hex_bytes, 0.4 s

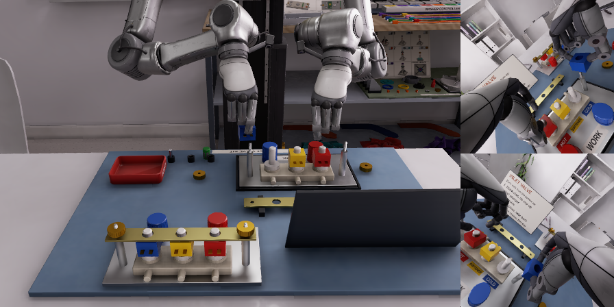R 25 376 795, 0 100 -1, 11 -1 -99, 17, tips 16 27 122, 18 73 124, 7 47 70, -11 45 62. L 186 394 794, 0 100 0, 31 0 95, 13, tips 16 -30 122, 18 -72 124, 7 -47 80, -11 -43 71. Base. Camera 518, -1 48 88, 100 2 0

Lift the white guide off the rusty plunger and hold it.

45075C8017F580362EFA28008008008008008008008077EC800800800BDA6A887A800800800E08800800800800800800800800800800800800800800800
